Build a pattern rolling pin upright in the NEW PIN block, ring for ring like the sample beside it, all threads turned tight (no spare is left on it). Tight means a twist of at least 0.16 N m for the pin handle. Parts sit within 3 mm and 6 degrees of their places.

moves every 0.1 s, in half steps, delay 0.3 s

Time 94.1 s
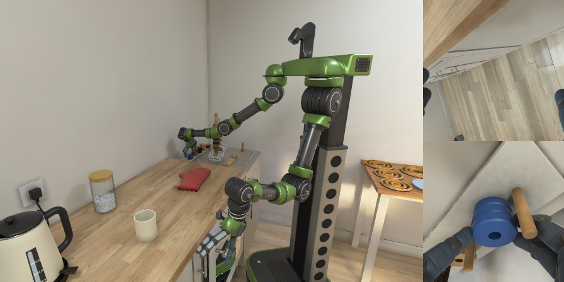C516 R454652683484591538408500462038t500473645i512528647m488527646e525582623 L502643403446574460559568544126t500575645i512426647m488426647e589613467

R504442501
R510406510500496500500
R522384520500490500500
R538376537500482500500
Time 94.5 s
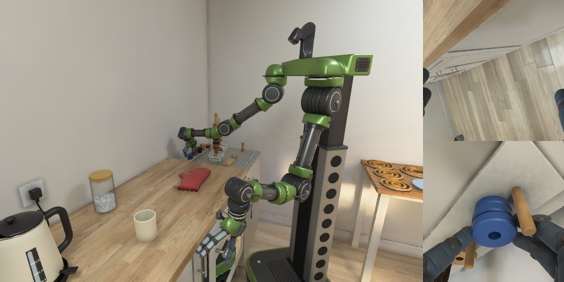C516 R454651683484591538408500462037t500473645i512528647m488527646e525583623 L502643403446574460559568544126t500575645i512426647m488426647e589613467

R549378551500474500500
R557380560500470498500
R560382563500468498500
R562382563500468498500
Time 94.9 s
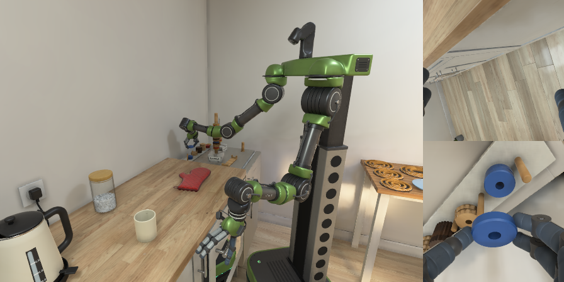C516 R457632687482591536410500456037t500473645i512528647m488527647e530588623 L502643403446574460559568544126t500575645i512426647m488426647e589613467

R564386562500468500500
R568388564500466500500
R573392565500466500500
R579398567500464498500
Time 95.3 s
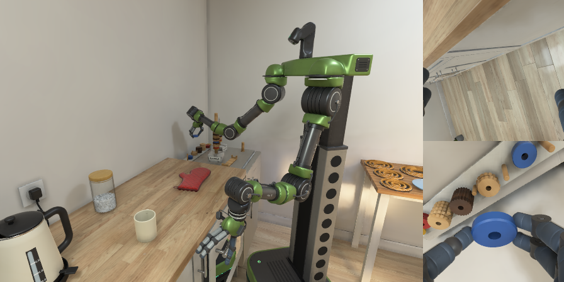C516 R467613697476592532420500440037t500473645i512528647m488527646e536591627 L502643403446574460559568544126t500575645i512426647m488426647e589613467

R588406570500464498500
R595416572500464498500
R601424573500464500500
R606434576500464500500
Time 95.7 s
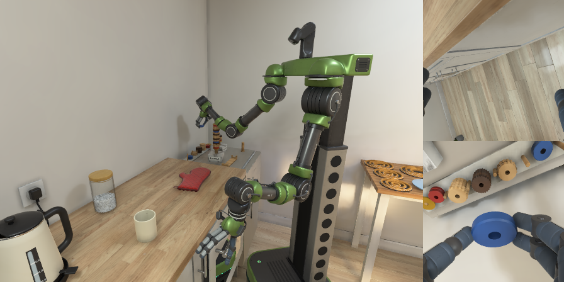C516 R479595708471592526434500425037t500473645i512528647m488527647e540591635 L502643403446574460559568544126t500575645i512426647m488426647e589613467

R610442577502462500500
R612454579502464500500
R610464579502466500500
R594476569500472500500
